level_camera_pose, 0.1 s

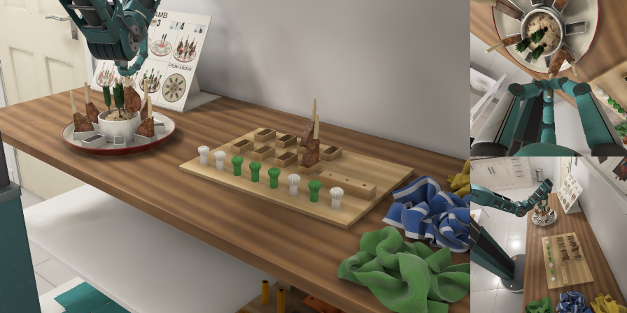R -273 357 1359, -13 97 -19, 88 2 -48, 3, tips 0 -8 152, 9 5 152, -10 6 153. Base. Camera 1415, 0 40 92, 100 1 0
R432589590487597481588502452003t500500500i500500500m500500500 B500500500

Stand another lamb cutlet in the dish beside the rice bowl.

R417590583487597479586500449016t500519488i476487482m526485481
